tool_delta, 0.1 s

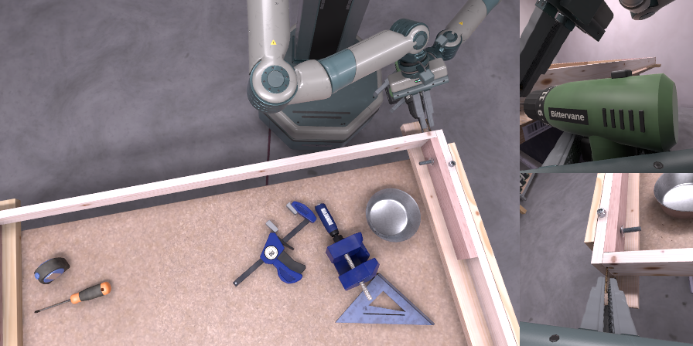R 435 975 423, 42 78 -47, -91 39 -15, 7. L 351 1029 515, -74 3 -67, -67 -8 74, 55. Camera 1050, -1 96 28, 100 1 0

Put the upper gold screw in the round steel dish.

R490499494500497499493 L499500497500499501498
